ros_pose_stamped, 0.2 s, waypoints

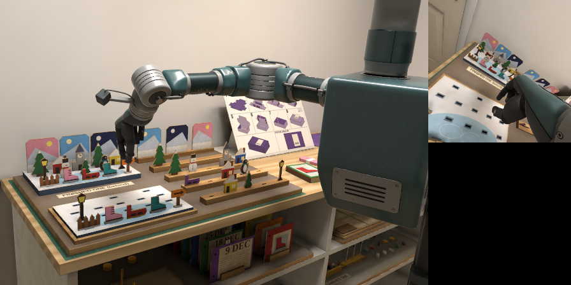R 625 21 955, 2 0 -100, 90 -43 2, 7, tips 15 31 124, 15 63 125, 6 44 73, -10 41 65, -22 40 58. Base. Camera -88 752 1280, 51 -82 -27, -84 -54 6
pose: {position: {x: 0.6246, y: 0.0206, z: 0.9545}, orientation: {x: 0.844, y: 0.536, z: 0.007, w: 0.005}}
gripper: {position: 0.0070}
thumb: {thumb_x: 0.0148, thumb_y: 0.0312, thumb_z: 0.1241}
index: {index_x: 0.0153, index_y: 0.0626, index_z: 0.1251}
middle: {middle_x: 0.0060, middle_y: 0.0439, middle_z: 0.0730}
ring: {ring_x: -0.0100, ring_y: 0.0411, ring_z: 0.0646}
little: {little_x: -0.0216, little_y: 0.0398, little_z: 0.0583}
base: {forward: 0.0000, left: 0.0000, turn_left: 0.000}

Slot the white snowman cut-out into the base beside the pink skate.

pose: {position: {x: 0.6252, y: -0.0780, z: 0.9597}, orientation: {x: 0.849, y: 0.528, z: 0.000, w: 0.002}}
thumb: {thumb_x: 0.0146, thumb_y: 0.0312, thumb_z: 0.1241}
index: {index_x: 0.0158, index_y: 0.0621, index_z: 0.1251}
middle: {middle_x: 0.0065, middle_y: 0.0438, middle_z: 0.0744}
ring: {ring_x: -0.0099, ring_y: 0.0401, ring_z: 0.0656}
little: {little_x: -0.0213, little_y: 0.0388, little_z: 0.0597}
base: {forward: -0.0004, left: -0.0007, turn_left: -0.001}
